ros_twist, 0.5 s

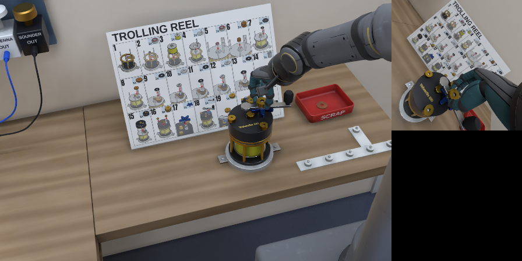R 490 66 991, -1 0 -100, 98 20 -1, 18, tips 8 23 104, 20 53 105, 5 55 105. Base. Camera -220 350 1658, 70 -13 -70, -23 -97 -6

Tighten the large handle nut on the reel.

twist: {linear: {x: 0.002, y: 0.000, z: 0.001}, angular: {x: 0.00, y: -0.01, z: -1.50}}
gripper: {position: 0.003}
thumb: {thumb_x: 0.005, thumb_y: 0.008, thumb_z: -0.003}
index: {index_x: -0.001, index_y: -0.005, index_z: -0.001}
middle: {middle_x: 0.000, middle_y: -0.006, middle_z: 0.000}
cmd_vel: {linear: {x: 0.000, y: 0.000}, angular: {z: 0.000}}
